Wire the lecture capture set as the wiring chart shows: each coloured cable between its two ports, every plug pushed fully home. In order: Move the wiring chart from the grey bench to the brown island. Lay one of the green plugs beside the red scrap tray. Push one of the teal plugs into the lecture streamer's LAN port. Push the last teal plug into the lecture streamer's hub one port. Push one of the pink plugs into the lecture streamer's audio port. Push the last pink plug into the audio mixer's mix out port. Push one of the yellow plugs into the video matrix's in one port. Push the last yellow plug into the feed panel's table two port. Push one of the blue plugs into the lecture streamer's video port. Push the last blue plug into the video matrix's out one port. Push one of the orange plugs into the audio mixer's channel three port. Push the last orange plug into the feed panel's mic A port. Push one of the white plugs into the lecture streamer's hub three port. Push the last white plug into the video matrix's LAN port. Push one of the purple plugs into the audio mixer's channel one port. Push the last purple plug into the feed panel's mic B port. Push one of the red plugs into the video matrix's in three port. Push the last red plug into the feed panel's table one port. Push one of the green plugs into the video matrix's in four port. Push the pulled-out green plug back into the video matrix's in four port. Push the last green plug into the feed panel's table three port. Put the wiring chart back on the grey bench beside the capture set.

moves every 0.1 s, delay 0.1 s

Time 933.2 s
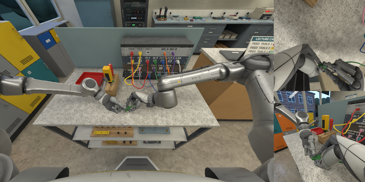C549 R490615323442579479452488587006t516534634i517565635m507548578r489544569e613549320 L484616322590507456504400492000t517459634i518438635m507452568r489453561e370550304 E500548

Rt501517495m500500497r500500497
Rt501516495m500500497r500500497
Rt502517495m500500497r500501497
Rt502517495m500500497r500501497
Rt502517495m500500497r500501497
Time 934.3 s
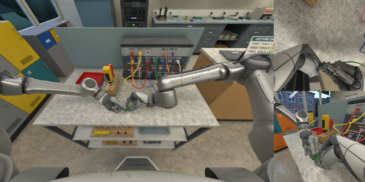C549 R490615323442579479452488587006t516535634i517565635m507549568r489546560e613549320 L484616322590507456504400492000t517459634i518438635m507452568r489453561e370550304 E500548

Rt504531487i505470486 Lt500501500i501500500
Rt504531487i506470486 Li501499500
Rt504531487
Rt504531487 Lt500500499i500499500
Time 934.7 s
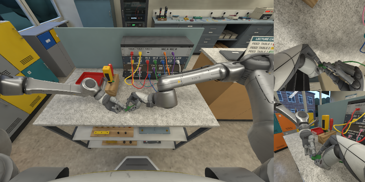C549 R490615323442579479452488587005t516535634i517565635m507549568r489547561e613549320 L484616322590507456504400492002t516462634i518436635m507452568r489453561e370550304 E500548

Rt504531487 Lt500502500i500497500
Rt504531487 Lt499509500i499492500m500500502r500501503
Rt504531487 Lt498511500i498491500m500501508r500501506
Rt504531487 Lt499508500i499494500m500500506r500501506
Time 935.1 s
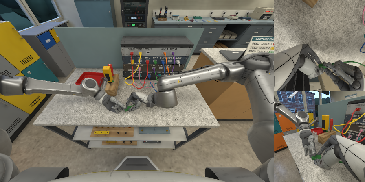C549 R490615323442579479452488587005t516535634i517565635m507549568r489547561e613549320 L484616322590507456504400492006t516465634i518433635m507452568r489454561e370551304 E500548

Rt504531487 Li499498500m500500503r500501506
Rt504531487 Lm500502504r500502505
Rt504531487 Lm500502505
Rt504531487 Lt500499500
